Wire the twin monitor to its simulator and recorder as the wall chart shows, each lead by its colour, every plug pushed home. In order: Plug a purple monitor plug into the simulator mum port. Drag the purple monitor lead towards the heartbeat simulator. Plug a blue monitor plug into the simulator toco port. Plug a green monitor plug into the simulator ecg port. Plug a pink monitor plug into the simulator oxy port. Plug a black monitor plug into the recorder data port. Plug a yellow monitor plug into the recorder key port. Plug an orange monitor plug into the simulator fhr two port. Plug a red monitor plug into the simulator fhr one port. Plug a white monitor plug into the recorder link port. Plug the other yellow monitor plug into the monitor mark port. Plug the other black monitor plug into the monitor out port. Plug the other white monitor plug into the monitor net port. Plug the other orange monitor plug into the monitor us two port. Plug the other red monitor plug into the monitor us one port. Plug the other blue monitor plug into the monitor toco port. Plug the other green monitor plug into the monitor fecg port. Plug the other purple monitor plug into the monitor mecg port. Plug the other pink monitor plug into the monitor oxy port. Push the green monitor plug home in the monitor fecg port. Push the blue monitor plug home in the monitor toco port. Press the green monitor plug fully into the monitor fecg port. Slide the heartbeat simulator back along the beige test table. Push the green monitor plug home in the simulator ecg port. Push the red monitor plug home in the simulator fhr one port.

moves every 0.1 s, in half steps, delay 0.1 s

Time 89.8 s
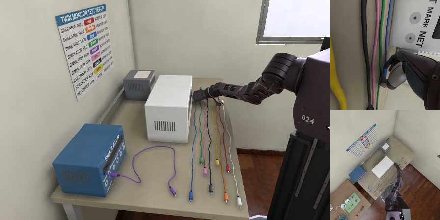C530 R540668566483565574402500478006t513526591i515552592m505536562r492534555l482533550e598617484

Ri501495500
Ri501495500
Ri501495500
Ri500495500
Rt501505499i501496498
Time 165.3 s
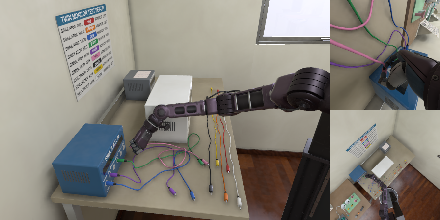C530 R458657440430564531486531406003t515527590i515548592m505538553r491535547l482535543e555609441

Rt502513493i503488492
Rt501511495i502490494
Rt501509496i502491495
hold
R497498498502496501500
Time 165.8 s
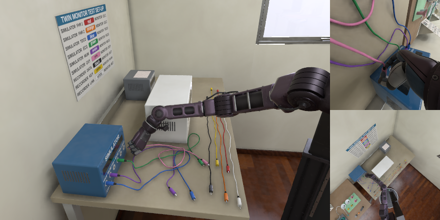C530 R457657440430564532486531406003t515527590i516548592m505538553r491536547l482535543e554609440

R490496500502490504500
R486496500502490504500
R488498496
R489500495500498500500
R492500494
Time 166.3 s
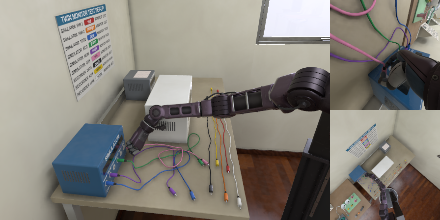C530 R454657440427563528491531406003t515527590i516548592m505538553r491536547l482535543e550608438

R492500497
R493498500
R493498503t500512494i502489493
R494496501t500514493i502487492
R494496501t500516492i503486491
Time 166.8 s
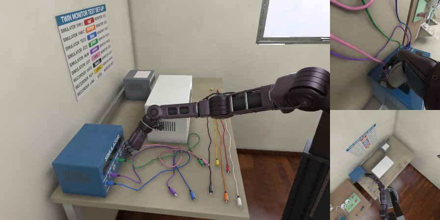C530 R453657440427563528491531405003t516527590i515548592m505538553r491536547l482535543e548608436

Rt501517490i504484489
Rt501519489i504482487
R496498499t501520488
hold
hold
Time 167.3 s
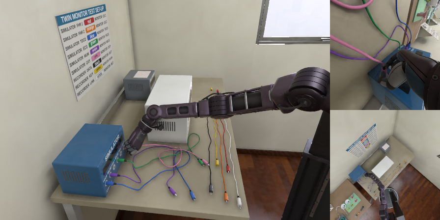C530 R453657440427563528491531405003t516528590i516549592m505538553r491536547l482535543e548608436

R496496499
R493494500
R491494499
R490494500
R490496500510502500500
R490496500524502497500
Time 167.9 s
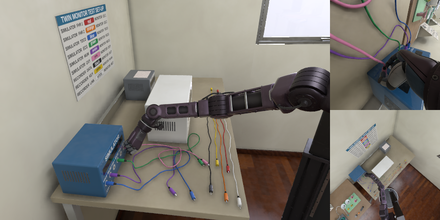C530 R452657440428563528491532406003t516528590i516549592m505538553r491536547l482535543e547607436

R490498500516500499500
R489496502490500503500
R489496502489500502500
R489498502510500500500
R490498500513502499500t500519489i504481486
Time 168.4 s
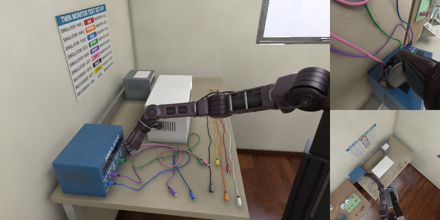C530 R451657440428562531491536407003t516528590i516549592m505538553r491536547l482535543e546606436

R492496501490502503500
R492496501489500502500
R490496500510500500500
R488496499517500500500
R487496501504500501500
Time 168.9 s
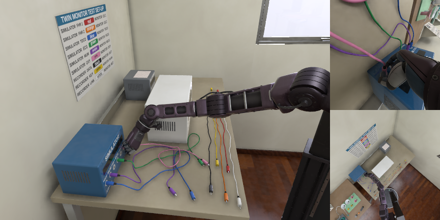C530 R451657440428561534491540409003t516528590i516549592m505538553r491536547l482535543e545605435

R490496500494500501500
R494496498
R498498496499502502500
R502498494
R503498495
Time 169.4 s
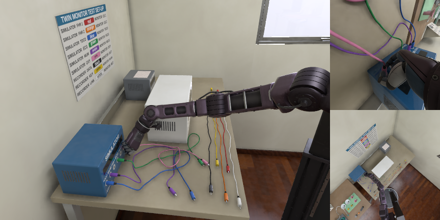C530 R451657440428561533491539408003t516528590i516549592m505538553r491536547l482535543e546606436

R503498495
hold
Rt499517491i504482487
Rt500518489i504481486
Rt500509495i502490494
R501496498t500500499i500501500
Rt500498500i500503500
Rt500495501i499505500
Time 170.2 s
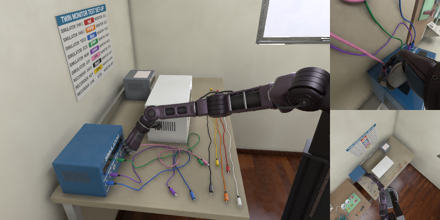C530 R451657440428561533491539408005t516527590i515550592m505538553r491536547l482535543e547606436

R502490497i499504500
R504478498t499498500i499504500m500500502r500500501l500500501
R511464498i500502500m500500505r500499503l500498502
R518454496m500498506l501498505e522482531
R523456495m500499506r500498505l500499503e526482533
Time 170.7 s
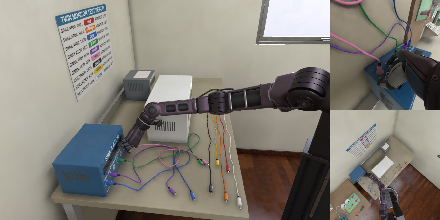C530 R452650440428561533491539408010t515523590i515555592m505537557r491535549l482534545e550604440

R523462495m500500505r500500503
R518478496t499500500r500500503l500500501
R510490497r500500502
Rl501500501
Rr500500502l500500501
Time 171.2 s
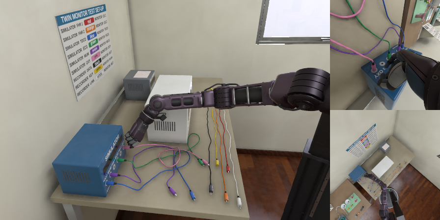C530 R456645440428561533491539408010t514524590i515555592m505537562r492534554l482534548e553602444

Rt500499500i500501499l500500501
R506498487500498500500t500498500i500502499r500500501l500500501
R517498473499496502500
R528500454497494500500t500499500l501500501
R537500441496492499500
R546502425494490501500
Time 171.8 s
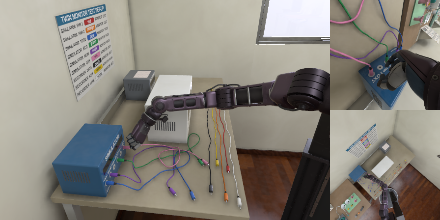C530 R460645433427561530493538408012t514522590i515557591m505537562r492534555l482533549e558604446

R555502409493486500500l500499501
R558504404493486500500
R558504404493486500500
R552504412493488500500
R545502426496488499500
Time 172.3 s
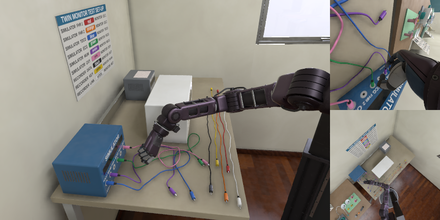C530 R474646410424562519503532405012t514522590i515557591m505537562r492534555l482533550e566609448

R533502443496490499500
R526502457496494499500
R514500473
R506500487
R502500494500498500500
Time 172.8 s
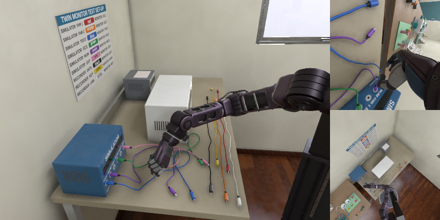C530 R481647399423563513508529405012t514522590i515557591m505537562r492534555l482532550e568611447

hold
hold
B498500502
B491499507
B481497514
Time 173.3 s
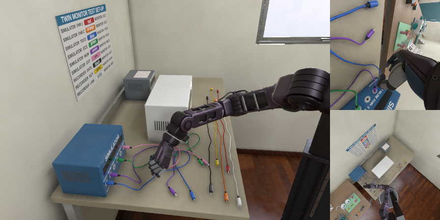C530 R481647399423563512510529405012t514522590i515557591m505537562r492534555l482532550e568611447

B471495521
B463493527
B456492534
B449491539
B442490543
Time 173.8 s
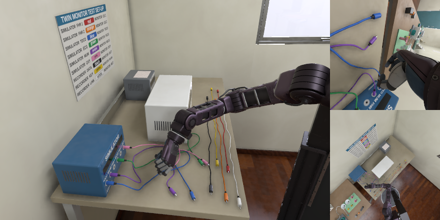C530 R487647400423563505519529406012t514522590i515557591m505537562r492534555l482532550e570611458

R503498502 B438488546
B435487549
B433487551
B433487551
B434487550
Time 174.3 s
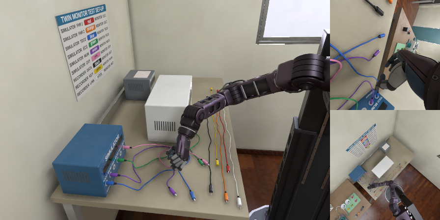C530 R500647405423563491535529411012t514522590i515557591m505537562r492534555l482532550e571611477

B436488548
B439488546
B445489542
B451491537
B457493532
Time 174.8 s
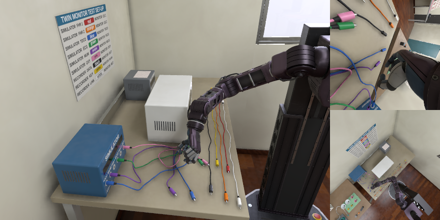C530 R510647412426563478549529418012t514522590i515557591m505537562r492534555l482532550e568611493

B465494526
B474496520
B483497513
hold
hold
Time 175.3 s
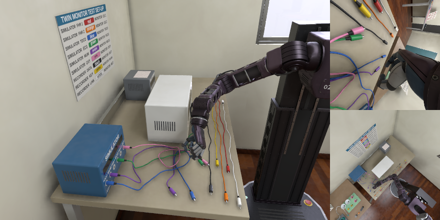C530 R515647415428563472555529422012t514522590i515557591m505537562r492534555l482532550e566611500

hold
hold
hold
R513502489497492498500
R524504473493482493500
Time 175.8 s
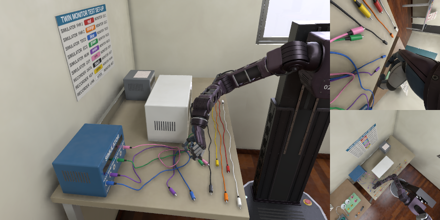C530 R515647415428563472556529422012t514522590i515557591m505537562r492534555l482532550e566611500

R537506458491470489500
R545510451489462485500
R551512445486458482500
R552512441486456482500
R549512444487458484500
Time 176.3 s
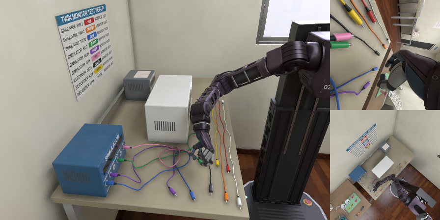C530 R526649402448567447579514440013t514522590i515557591m505537562r492534555l482532550e563612493

R544510448486464485500
R535506461489472487500
R527504472493480493500
R515502486498488496500
hold
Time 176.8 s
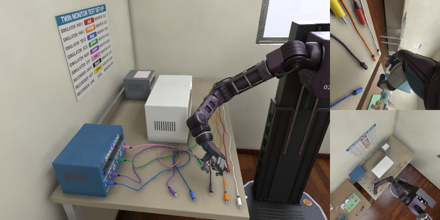C530 R536651392471565430593501462013t514522590i515557591m505537562r492534555l482532550e561616484

hold
hold
R500514500
R497532500
R496546499
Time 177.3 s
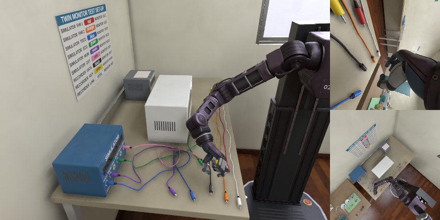C530 R536654392473566430593500464013t514522590i515557591m505537562r492534555l482532550e562617483

R496552499
R496550499
R498542499
R500532500500500500500
R503526500
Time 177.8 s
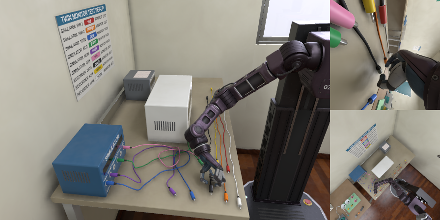C530 R534666391473566430593500464013t514522590i515557591m505537562r492534555l482532550e565622478

R503514500
hold
hold
Rt501505500i500496500
hold
Ri500496500
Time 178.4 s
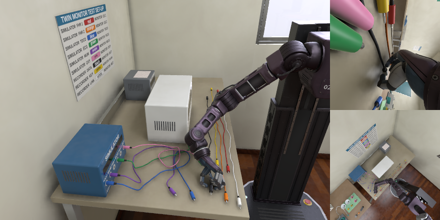C530 R534668391473566430593500464010t514524590i515555591m505537562r492534555l482532550e565623478

Ri501496500
Ri500496500
Rt500497500i500496500
Rt500498500i500499500
Rt501506498i501494497m500500499r500500499l500500499
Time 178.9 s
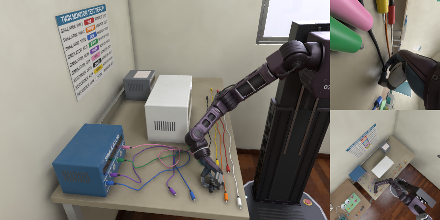C530 R534668391473566430593500464006t514525590i515551591m505537562r492534555l482532550e565623478

Rt502515493i503487492m500500497r500500497l501500498
Rt503520489i504483488
R500490500i504483489m500500497l501500498
R500474500i504482488m500500497r500500498l501500498
R507452505t502516491i504483489r500500498
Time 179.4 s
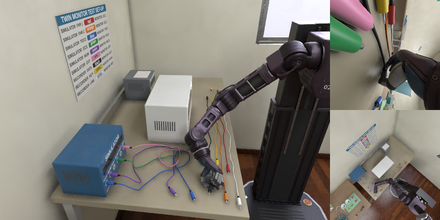C530 R534667392473566430593500464003t515528590i515550591m505537558r492534552l483533548e565622478

R517438514499502502500t501512494i503487492m500500497r500500498l500500498
R535440537500504500500t500508496i502490494r500500498l500500498
R557458565500506500500t500510495i502488493m500500498r500500498e530482590
R573474584500508500500t501513493i503487491m500500498r500500498l500501498e554486604
R582482592500510500500t501514492i501485490r500501498e571488607
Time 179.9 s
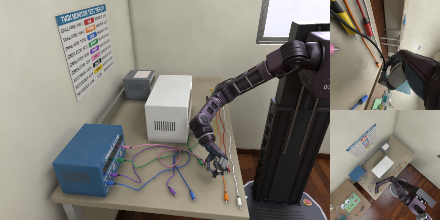C530 R542655401470566431592500460002t514529590i520548591m506537555r492534549l482533545e570617497

R581486589500508500500t503516492i499485489m500501498e583486598
R578488587500508500500t504518490i502482487l500501499e589486585
R569490576500508500500r500501499e599500565
R560492564500506500500e597508547
R544494548500504500500l500501499e584512527
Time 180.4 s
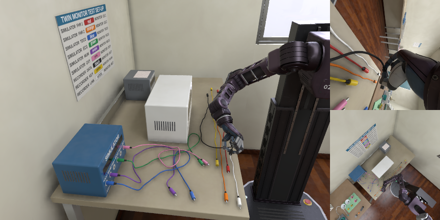C530 R561651424464566434588501453002t513529590i516549592m506538552r492535547l482534543e593615518

R532496535501504498500e570516513
R521498519e548516502
R510500507t504514493i502486490r499501499
R504500501t504509496i502490493m500500499
Rt504507497i501492494
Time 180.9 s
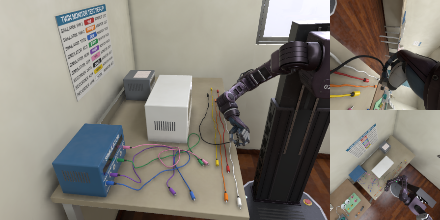C530 R567650431463566435587501451002t513529590i517549592m506538552r492536547l482535542e604618520

Ri499491494
Rm500500501 B500500499
B497497493
Ri502492496 B492493483
B486488471
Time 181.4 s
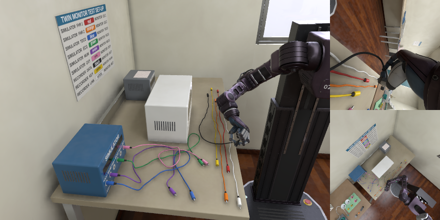C530 R566650433462566435587501450003t516528590i515549591m506538552r491536546l482535542e604618522

B481484460
B476481450
B471477440
B467475433
B465473427
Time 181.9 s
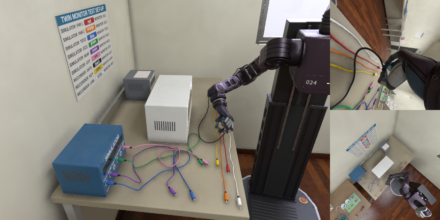C530 R553650464452566443577501436003t516528590i517549591m506538553r491536546l482535542e606618548

B462471422
B461470421
B460470420
B461471420
B463472423
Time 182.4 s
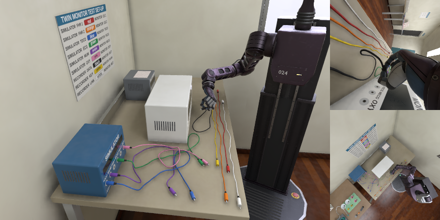C530 R544650518437566459555500417003t516528590i517549591m506538553r491536546l482535542e619618584

B466474429
B469476435
B472478443
R498500496502500501500 B477481452
R500500497 B482485463
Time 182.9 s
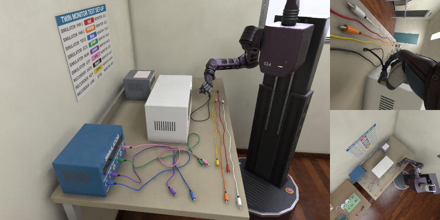C530 R549650564429566475534500406003t516528590i517549591m506538553r491536546l482535542e636618608

B488490474
B494495486
hold
hold
hold
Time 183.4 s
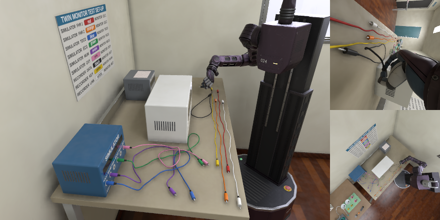C530 R552650576427566480527501404003t516528590i517549591m506538553r491536546l482535542e640618613

hold
hold
hold
hold
R482500502500504500500
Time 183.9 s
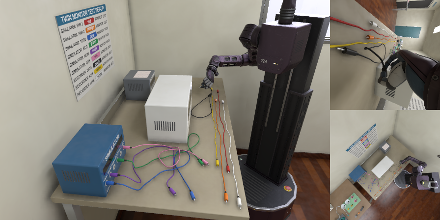C530 R552650576427566480528501404003t516528590i517549591m506538553r491536546l482535542e640618613

R462500505500508500500
R441500510501510498500
R426500514501514498500t499507497i500492495
R408500518503518500500
R397500520503520500500t500508496i501491494
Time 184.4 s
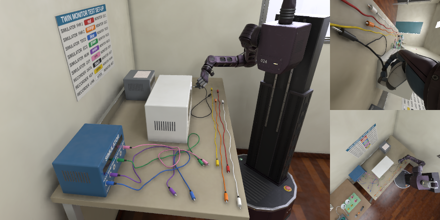C530 R538650579427567486519501402003t516528590i515549591m506538553r491536546l482535542e627621615

R386500522503522500500t501511495i503489493
R382500524503524500500t501513494i503488492
R381500523503524500500t501515492i503486490
R381500523503524500500t502517491i504484489
R388502523502524501500t502518489i504483487
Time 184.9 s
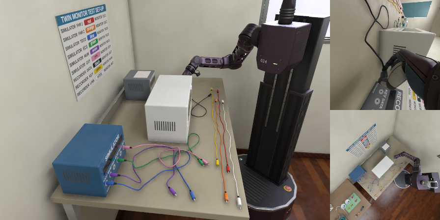C530 R508651586426567502500503400003t516528590i515549591m506538553r491536546l482535542e601623615

R396504522502520501500
R415514516503514500500t501520489i504481487
R434526510501510498500
R455530505
R470524504
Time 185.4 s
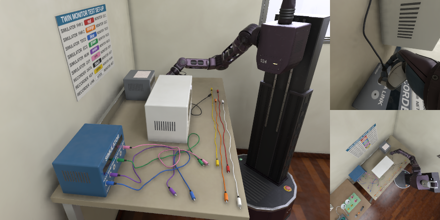C530 R485655590428568512486503401002t515529590i516548592m506538553r491536546l482535542e583622610

R487514501
Rt502518490i504482487
Rt502513493i503486490m500500499
Rt501508496i502490493
hold
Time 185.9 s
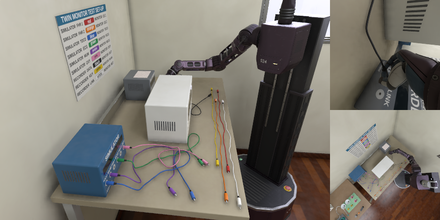C530 R483657591428568513486503401002t515528590i515548592m506538552r491536546l482535542e582622609

R501500498500500490500
R501498498497502480500i501490494m500500501
R500498497496502478500
R502498497498502479500
hold
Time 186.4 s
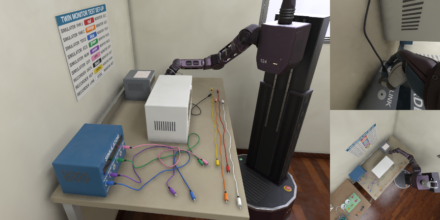C530 R483658591437576512486503401003t515528590i515548592m506538553r491536546l482535542e577619610

R501498498499500494500
hold
hold
R518498488499500504500
R535496478500500507500
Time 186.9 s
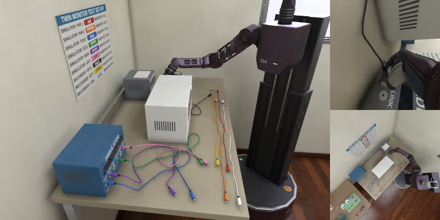C530 R483658591440579512486503401003t515528590i515548592m506538553r491536546l482535542e578619611

R556494469499500512500
R569494461500500514500
R581492455500500517500t501510496i502489493
R585492450500500517500t502512495i503488492e597536488
R578502455500500517500t502514493i502486490e590534480
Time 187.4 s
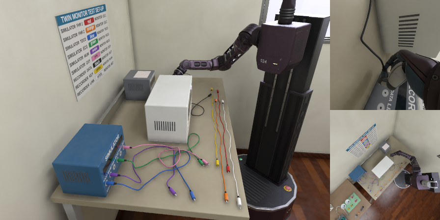C530 R500656582431571512485501401003t515528590i517548592m506538553r491536546l482535542e599626612

R560514464500500514500t502516492i502484489
R535528478t502518490i504483487
R515536489t502514493i503486490
R503538495t501509496i502490494m500500499
R500536497500500500500
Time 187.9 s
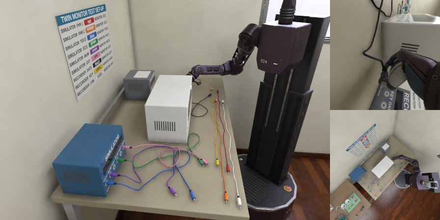C530 R511661576425566511485500401003t515528590i516548592m506538553r491536546l482535542e610630608

R500532497
R501528498
R501518498
hold
hold
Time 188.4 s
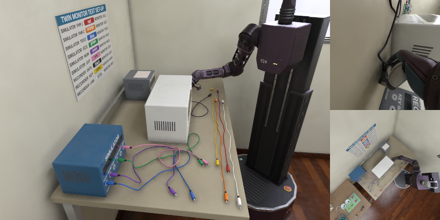C530 R511668576425565511485500401003t515528590i516548592m506538552r491536546l482535542e610631607

Rt501509497i501491494m500500501
Rt500504498i500495497
Rt500499500i501500500m500500499
Rt500498500i500502500m500500499
Rt500496500i500504500
